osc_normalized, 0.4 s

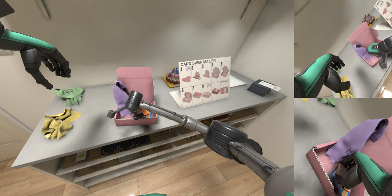R 535 15 49, 9 -23 -97, 94 35 1, 34, tips 15 23 124, 21 72 125, 3 73 125, -12 69 121, -28 69 109. L 442 236 335, 0 1 -100, -98 20 0, 51, tips 15 -14 124, 21 -80 125, 4 -81 125, -13 -81 122, -28 -83 109. Base. Head -6 33. Camera 149 -9 493, 75 -9 -66, -10 -99 1

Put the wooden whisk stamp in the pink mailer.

[0.001, -0.001, -0.011, 0.000, 0.000, 0.000, 0.59, 0.012, 0.012, -0.006, -0.004, -0.006, 0.000, 0.004, -0.001, 0.006, 0.000, 0.000, 0.000, 0.000, 0.000, 0.000, 0.000, 0.000, 0.000, 0.000, 0.000, 0.000, -0.08, 0.000, 0.000, 0.000, 0.000, 0.000, 0.000, 0.000, 0.000, 0.000, 0.000, 0.000, 0.000, 0.000, 0.000, 0.000, 0.000, 0.000, 0.000, 0.000, 0.000]
